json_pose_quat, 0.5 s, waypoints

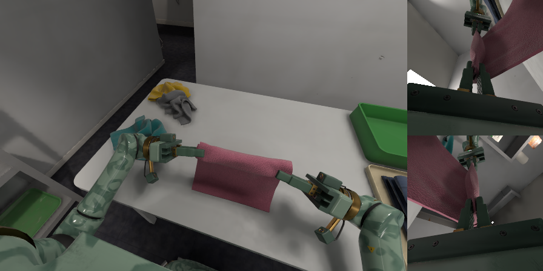R 409 -101 156, 13 98 13, -71 0 70, 8. L 411 106 156, 13 -98 12, 73 1 -69, 9. Base. Head 18 50. Camera 185 24 514, 61 20 -77, 31 -95 0
{"right": {"position": [0.409, -0.101, 0.156], "rotation": [0.332, -0.213, 0.625, 0.673], "gripper": 0.008}, "left": {"position": [0.411, 0.106, 0.156], "rotation": [0.338, 0.220, 0.626, -0.667], "gripper": 0.009}, "base": [0.000, 0.000, 0.000], "head": [0.314, 0.873]}

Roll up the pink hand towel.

{"right": {"position": [0.410, -0.101, 0.155], "rotation": [0.432, -0.326, 0.560, 0.628], "gripper": 0.006}, "left": {"position": [0.412, 0.105, 0.153], "rotation": [0.437, 0.334, 0.560, -0.619], "gripper": 0.006}, "head": [0.312, 0.873]}
